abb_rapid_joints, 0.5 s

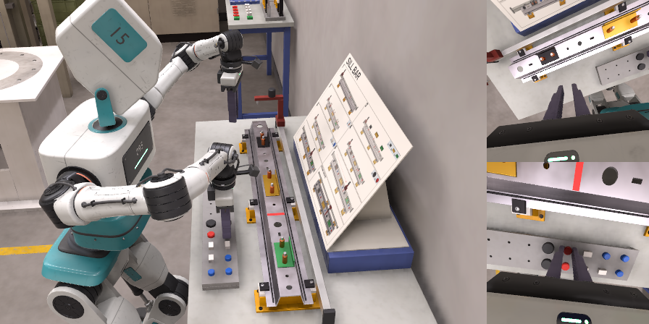R joints 111 16 -107 106 107 -74 71, 383 -20 39, 0 0 -100, 23 -97 0, 21. L joints 130 73 -96 114 -65 114 -134, 337 350 213, 0 0 -100, 0 -100 0, 22. Torso joints 297. Base. Camera 648 -1070 982, -16 82 -55, 98 18 -3
T_ROB_R: MoveAbsJ [110.8,15.8,-107.1,105.7,106.8,-74.4,71.2], vmax, fine, tool0;
T_ROB_R: g_MoveTo 20.7;
T_ROB_L: MoveAbsJ [129.6,72.6,-95.5,113.6,-64.7,114.4,-133.8], vmax, fine, tool0;
T_ROB_L: g_MoveTo 21.6;
Set_torso [296.5];
Set_base [0.0,0.0,0.0];

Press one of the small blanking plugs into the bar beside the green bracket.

T_ROB_R: MoveAbsJ [111.4,16.0,-106.4,105.6,107.5,-75.3,71.0], vmax, fine, tool0;
T_ROB_R: g_MoveTo 0.0;
Set_base [-0.1,0.0,0.0];
